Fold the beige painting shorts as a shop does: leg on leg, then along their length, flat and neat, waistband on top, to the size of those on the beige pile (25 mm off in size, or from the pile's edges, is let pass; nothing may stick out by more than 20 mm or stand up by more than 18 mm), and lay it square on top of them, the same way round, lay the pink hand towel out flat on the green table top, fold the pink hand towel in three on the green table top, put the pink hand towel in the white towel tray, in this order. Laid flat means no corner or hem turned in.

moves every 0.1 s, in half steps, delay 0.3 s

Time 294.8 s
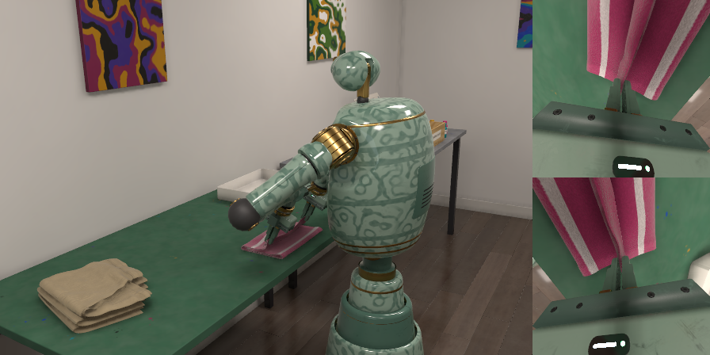C516 R528685736465591522422458547005e584639786 L492683681465591522577541452005e476631606

R512514493 L511514492
R512514493 L512512494
R510512494 L510510494
L506506496
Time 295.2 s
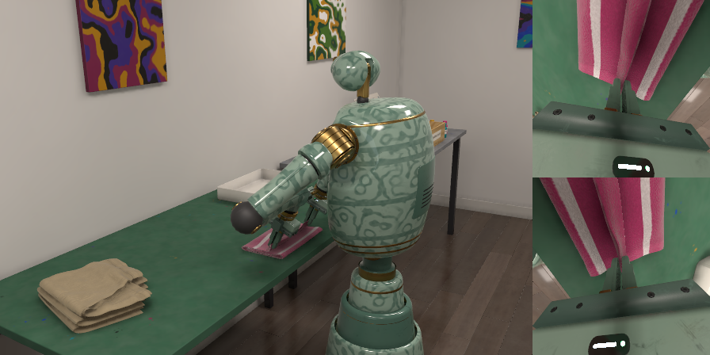C516 R531688734465591522422458547006e586641785 L495686679465591522577541452005e477633605

hold
L500500500
hold
R500500500499500502497 L500500500500500500497
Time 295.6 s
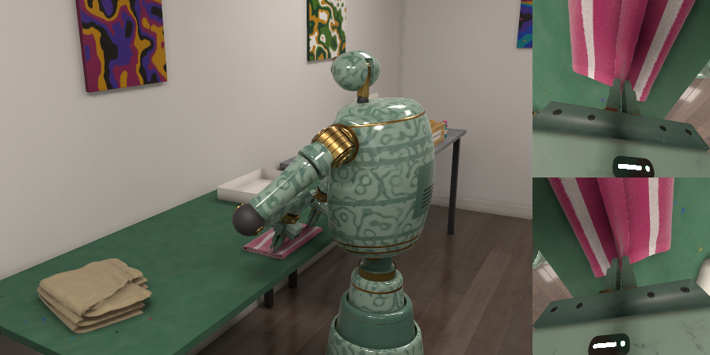C516 R532690733465591522422458547006e587642784 L497688679465591522577541452005e478634604

L500498500
R500498500500500500504 L500498500500500500505
L500496500
R498496499500500500506 L497496501502500501509
R497494501 L496496503
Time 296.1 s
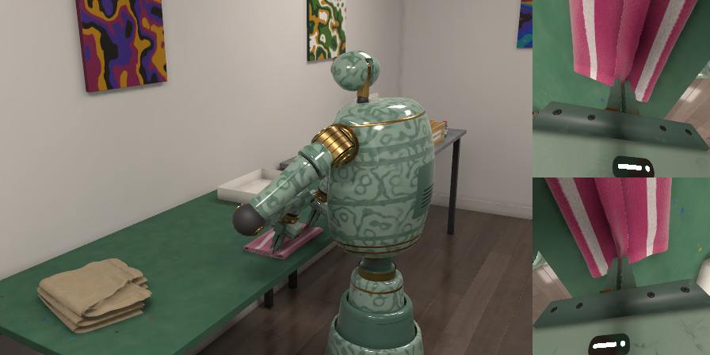C516 R532690733464591522423458547006e587642784 L497688679465591522577541452004e478634604

R497494501499500502500 L499494502499498502503
hold
R500498500 L500498500500500500500
R500498500
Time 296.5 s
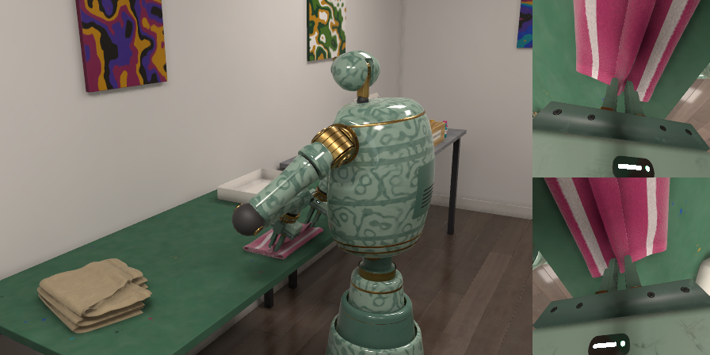C516 R531689733464591522423458547014e587642784 L496687679464591522577542453016e478634604

R500498500500502500503
hold
hold
R500500500500500500497
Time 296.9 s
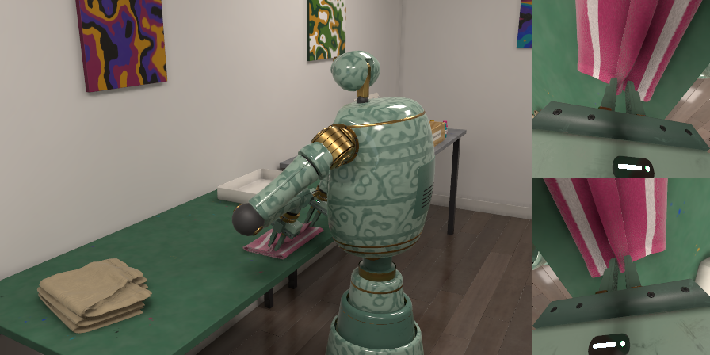C516 R531689733463590522423457547014e587642784 L496687679464591522577542453016e478634605

hold
hold
R509498495497498496500 L509498495499500497500
R516498490495498493500 L518498491496500494500
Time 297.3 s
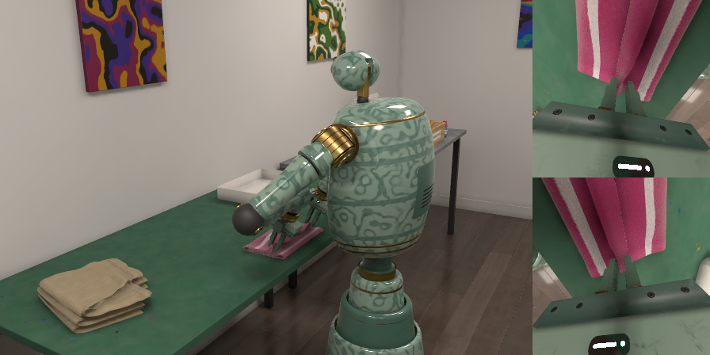C516 R531689734464591522423457548014e587642784 L496687679464591522577542453016e478634605

R522498486494500488500 L521498488494500490500
R525498485494500486503 L525498485491500487500
R529498481490500484500 L530500483491500482500
R535500479489500481500 L534500481489500481500
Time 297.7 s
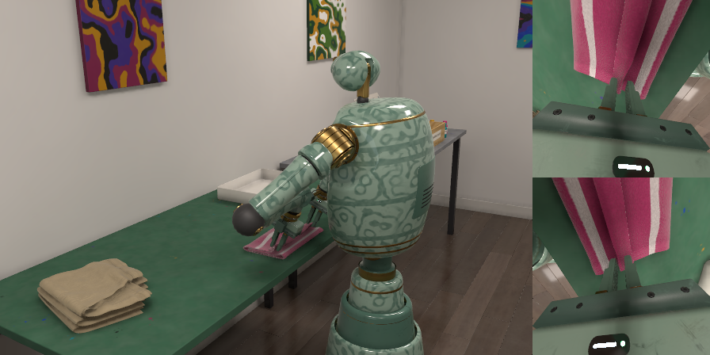C516 R534689732467592520421462548014e587642784 L498687678467592520579539452016e478634605

R535500477488500479500 L535500477487500481500
R535500479486500478500 L535500479488500479503
R526498483488500479500 L526498483488500479500
R516494490487500481509 L516492490487500481508
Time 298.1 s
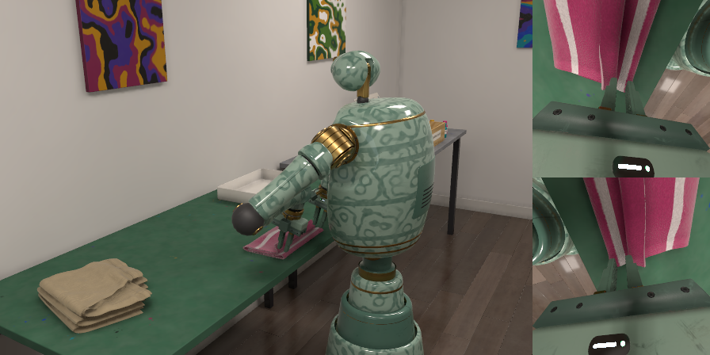C516 R541688728480597512417476551017e587642784 L505687674479597513583524449016e478634605

R508482497488500483500 L506482496488498483500
R503472499492500485504 L503472499492498485505
R500468500494498488500 L500468500493500488500
R497472501495498491500 L497472501494500490500
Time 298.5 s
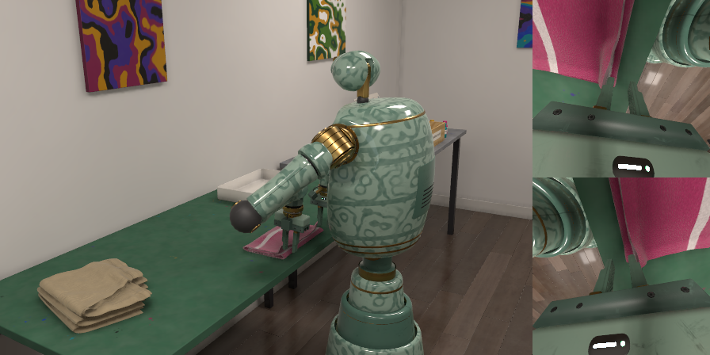C516 R545687725495600503415494552026e585641785 L510686670494600503585506448025e477632606

R499484502 L496484503
L499494502
hold
hold
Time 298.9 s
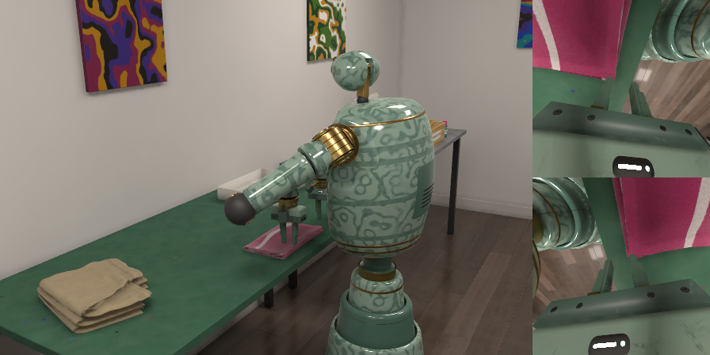C516 R545681725503600498414503552030e580636787 L510679671503600498585497448030e473627608

R490500497500502500506 L497500507502500501505
R479500497501502503516 L494502517501500503515
R470502497502500505500 L491504524502502505500
R467506495502500505514 L489506528504502506514
R469510496504500506500 L488510525504500506500
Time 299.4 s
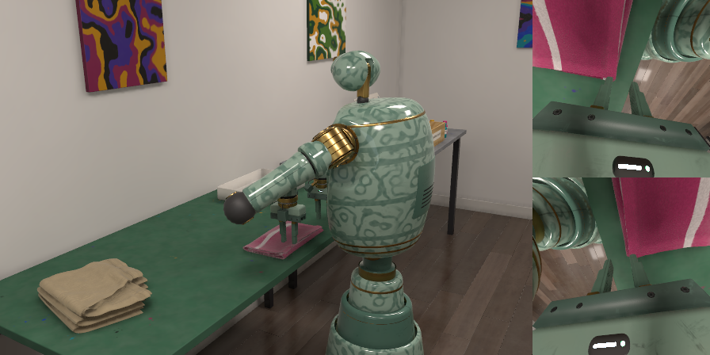C516 R544681725503600498415503552036e579635787 L509679671503600499585497448030e472627609

R474514499505500507500e496518485 L488516521504500506500
R485522499504500506500 L492522512504500506500
R494526499502500505500 L497526505
R497528501 L499530502503500504500
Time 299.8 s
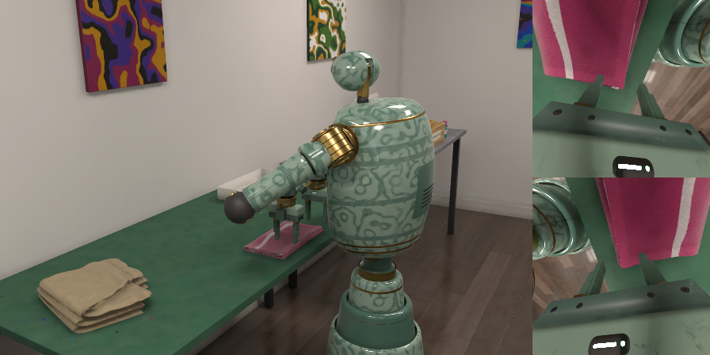C516 R537683724499600500415499552060e576636785 L507681677499600501585501448059e472629613

R499530502501500503500 L500532500
R499528502 L498526499
R500522500501500503500 L500520500502500501500
L501512498
